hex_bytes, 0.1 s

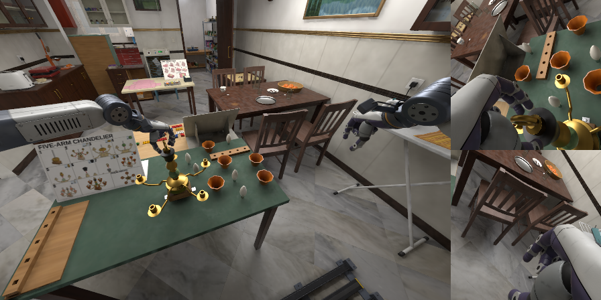R 418 299 407, 2 100 9, 17 -9 98, 26, tips 15 18 124, 15 76 125, 7 43 74, -10 40 66, -21 39 59. L -243 376 474, 0 100 0, -51 0 -86, 41, tips 15 -19 124, 24 -75 125, 6 -75 126, -10 -40 66, -21 -40 59. Base. Head 0 40. Camera 1478, 0 64 77, 100 0 0

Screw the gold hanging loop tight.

800800800800800800B8D8008008008008008008008008008008008008008008008088027F280280B63A921800800800800800800800800800800800800800800800800800800800800
